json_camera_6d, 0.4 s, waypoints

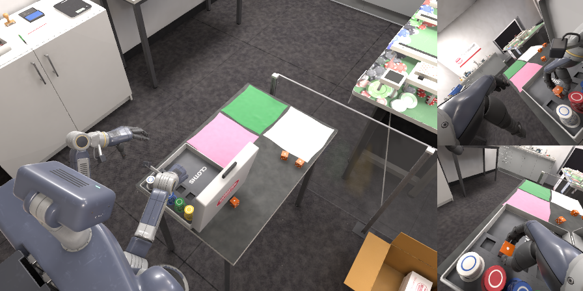R -202 139 1428, -30 41 86, 56 -65 51, 25, tips 15 25 124, 24 66 125, 6 65 125, -10 42 56, -22 42 51. L -336 7 1358, 31 41 86, -78 63 -2, 96, tips 15 12 123, 21 -106 124, 4 -106 125, -13 -107 122, -28 -104 102. Base. Camera 1284, -2 -60 -80
{"right": {"position": [-0.202, 0.139, 1.428], "rotation": [-0.771, -0.635, 0.039, 0.562, -0.652, 0.510], "gripper": 0.025, "thumb": [0.015, 0.025, 0.124], "index": [0.024, 0.066, 0.125], "middle": [0.006, 0.065, 0.125], "ring": [-0.010, 0.042, 0.056], "little": [-0.022, 0.042, 0.051]}, "left": {"position": [-0.336, 0.007, 1.358], "rotation": [0.551, 0.659, -0.511, -0.776, 0.630, -0.025], "gripper": 0.096, "thumb": [0.015, 0.012, 0.123], "index": [0.021, -0.106, 0.124], "middle": [0.004, -0.106, 0.125], "ring": [-0.013, -0.107, 0.122], "little": [-0.028, -0.104, 0.102]}, "base": [0.000, 0.000, 0.000]}

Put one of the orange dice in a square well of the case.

{"right": {"position": [-0.201, 0.140, 1.427], "rotation": [-0.773, -0.633, 0.045, 0.563, -0.652, 0.508], "gripper": 0.011, "thumb": [0.016, 0.040, 0.121], "index": [0.023, 0.057, 0.123], "middle": [0.005, 0.058, 0.123], "ring": [-0.010, 0.043, 0.056], "little": [-0.021, 0.041, 0.051]}, "left": {"position": [-0.336, 0.007, 1.357], "rotation": [0.551, 0.659, -0.511, -0.777, 0.628, -0.028], "gripper": 0.096, "thumb": [0.015, 0.012, 0.123], "index": [0.021, -0.106, 0.124], "middle": [0.004, -0.106, 0.125], "ring": [-0.013, -0.107, 0.122], "little": [-0.028, -0.104, 0.102]}, "base": [0.000, -0.001, 0.001]}
